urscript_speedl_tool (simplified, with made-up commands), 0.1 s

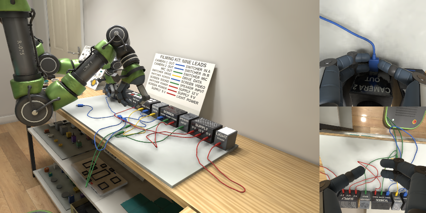R -79 270 757, 0 100 0, -81 0 58, 28, tips 0 -23 130, 12 22 131, -12 22 131. L -265 419 1318, 8 99 -7, -63 10 77, 13, tips 0 17 128, 12 -13 130, -12 -12 130. Base. Camera 447, 2 33 95, 100 -7 0

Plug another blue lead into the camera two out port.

right: speedl(in_tool([0.000, 0.000, 0.000, 0.00, 0.00, 0.00]), a=5)
right: rq_move(198)
right: set_thumb([0.000, 0.000, 0.000])
right: set_index([0.000, 0.000, 0.000])
right: set_middle([0.000, 0.000, 0.000])
left: speedl(in_tool([-0.023, 0.004, -0.001, 0.00, 0.00, 0.00]), a=5)
left: rq_move(254)
left: set_thumb([0.000, 0.000, 0.000])
left: set_index([0.000, 0.000, 0.000])
left: set_middle([0.000, 0.000, 0.000])
set_base([0.000, 0.000, 0.00])
